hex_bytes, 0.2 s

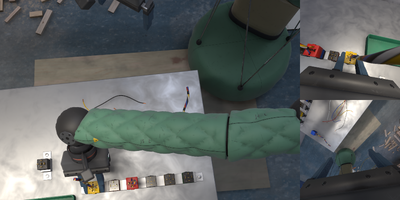R -60 652 394, 0 100 0, -85 0 53, 110. L -151 898 21, 10 77 -63, -99 4 -11, 29. Camera 961, -1 96 28, 100 1 0

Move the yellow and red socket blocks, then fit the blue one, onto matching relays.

7F48057FA8008008020008027FD7F176F7A6797FFF
